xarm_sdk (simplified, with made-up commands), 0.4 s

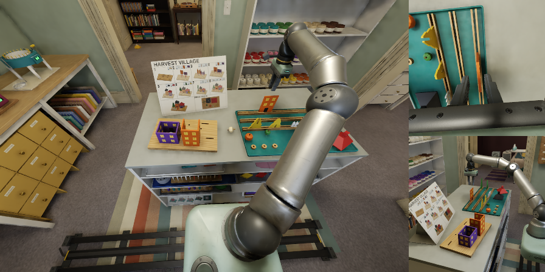R 637 -225 197, 0 1 -100, 100 2 0, 26. Base. Head -2 51. Camera 8 147 589, 62 -2 -78, -3 -100 0
arm.set_servo_cartesian([637.0, -224.9, 197.0, -179.9, -0.5, 91.1])
arm.set_gripper_position(201)
base.move(0.0, 0.0, 0.0)
head.move(-1.8, 51.5)

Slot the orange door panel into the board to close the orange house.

arm.set_servo_cartesian([642.9, -246.6, 170.9, -180.1, -0.4, 91.4])
base.move(0.0, -0.2, 0.0)
